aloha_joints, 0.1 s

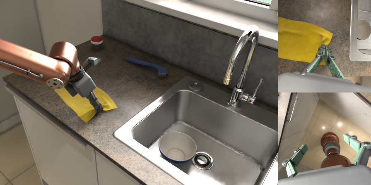R joints 107 40 -72 83 -72 98 -112, 510 14 1150, 0 0 -100, 0 -100 0, 138. L joints 93 126 -119 112 81 -43 43, 381 755 940, 33 21 -92, 55 -83 1, 2. Torso joints 389. Camera 443 2 1580, 10 79 -61, 99 -9 4
[1.622, 2.193, -2.073, 1.955, 1.408, -0.759, 0.742, 0.01, 1.868, 0.690, -1.263, 1.446, -1.263, 1.710, -1.959, 1.00, 0.389]

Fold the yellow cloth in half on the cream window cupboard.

[1.685, 2.254, -2.025, 1.878, 1.575, -0.843, 0.545, 0.00, 1.868, 0.689, -1.264, 1.446, -1.264, 1.709, -1.959, 1.00, 0.390]
